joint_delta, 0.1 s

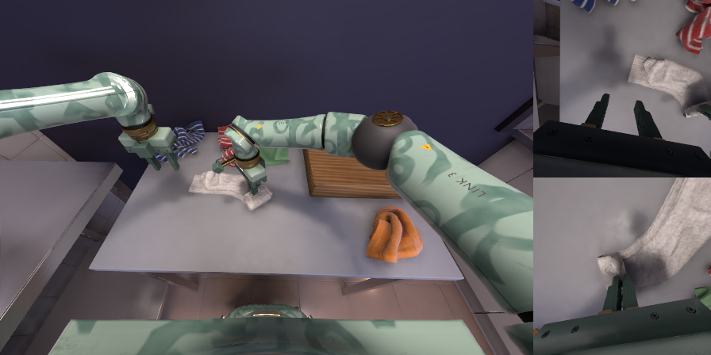R joints 92 -4 -107 64 -113 93 -84, 483 44 852, -10 -7 -99, 82 56 -12, 4. L joints 106 53 -106 99 122 -96 74, 500 294 948, -1 0 -100, 0 -100 0, 44. Torso joints 310. Base. Head 0 52. Camera 152 0 1338, 62 0 -79, 0 -100 0

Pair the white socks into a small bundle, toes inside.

R484450485395517520436498 B500500500 E501500
